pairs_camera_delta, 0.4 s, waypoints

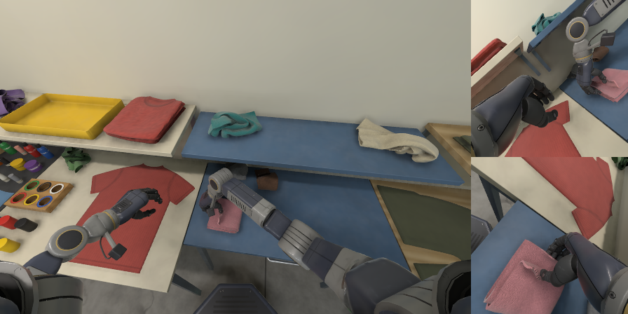R -89 238 768, 33 67 67, -92 9 37, 31, tips 15 24 124, 21 70 125, 4 70 125, -13 70 121, -27 72 109. L -280 170 605, 19 32 93, -43 88 -22, 20, tips 15 -29 124, 21 -65 126, 4 -65 125, -13 -65 122, -28 -66 109. Base. Head 0 48. Camera 1566, 0 -67 -75

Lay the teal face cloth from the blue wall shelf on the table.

R: position x=-36 y=-6 z=+2 rotation rx=+2.4 ry=-10.0 rz=+8.9 grip=-1 thumb thumb_x=+0 thumb_y=+1 thumb_z=+0 index index_x=+0 index_y=+0 index_z=+0 middle middle_x=+0 middle_y=+0 middle_z=+0 ring ring_x=+0 ring_y=+0 ring_z=+0 little little_x=+0 little_y=+0 little_z=+0 | L: position x=+0 y=+0 z=+0 grip=+1 thumb thumb_x=+0 thumb_y=+0 thumb_z=+0 index index_x=+0 index_y=-1 index_z=+0 middle middle_x=+0 middle_y=-1 middle_z=+0 little little_x=+0 little_y=+1 little_z=+0 | base forward=+0 left=+0 turn_left=+0.0 | head pan=-0.1 tilt=+0.1
